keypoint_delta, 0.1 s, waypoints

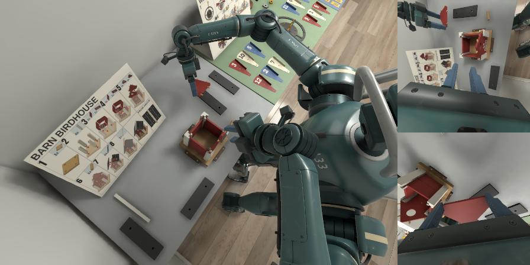R 45 685 489, 27 91 -33, -13 37 92, 96. L 145 490 197, -31 86 41, 52 51 -68, 28. Base. Camera 819, 9 92 37, 99 -10 0

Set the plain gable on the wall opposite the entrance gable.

R509484463490487492540486472 L500501500502500499501501499 B500500500
